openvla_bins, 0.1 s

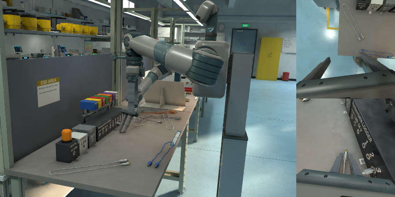R -174 215 1801, -36 89 -29, -81 -15 56, 27. L -62 29 1100, -3 98 21, 5 -21 98, 128. Base. Camera 1405, 4 -98 -21

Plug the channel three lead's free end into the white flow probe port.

128 128 128 127 128 128 1 128 128 128 128 128 128 255 128 128 128
